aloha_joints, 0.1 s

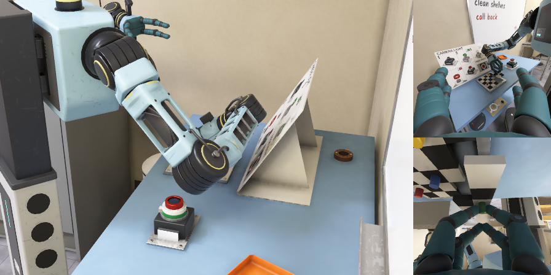R joints 16 48 -33 111 -81 93 4, 301 -124 884, -47 62 -63, -80 -60 1, 6, tips 18 -11 130, 19 12 131, -19 6 130, -19 -4 130. L joints 0 42 22 105 129 -95 19, 394 261 1094, 8 -99 -11, -99 -6 -11, 112, tips 19 66 131, 19 -66 131, -19 -66 131, -19 66 131. Torso joints 711. Base. Camera -381 -1243 1568, 50 75 -44, 84 -55 1
[0.002, 0.740, 0.388, 1.828, 2.252, -1.650, 0.338, 1.00, 0.019, 0.066, 0.131, 0.019, -0.066, 0.131, -0.019, -0.066, 0.131, -0.019, 0.066, 0.131, 0.277, 0.830, -0.572, 1.933, -1.412, 1.620, 0.076, 0.06, 0.018, -0.011, 0.130, 0.019, 0.012, 0.131, -0.019, 0.006, 0.130, -0.019, -0.004, 0.130, 0.711, 0.000, 0.000, 0.000]

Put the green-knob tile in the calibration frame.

[-0.001, 0.739, 0.392, 1.831, 2.253, -1.650, 0.338, 1.00, 0.019, 0.066, 0.131, 0.019, -0.066, 0.131, -0.019, -0.066, 0.131, -0.019, 0.066, 0.131, 0.338, 0.739, -0.652, 1.844, -1.477, 1.638, 0.032, 0.00, 0.018, 0.007, 0.122, 0.019, -0.018, 0.113, -0.019, -0.019, 0.114, -0.019, 0.021, 0.113, 0.712, 0.000, 0.000, 0.000]
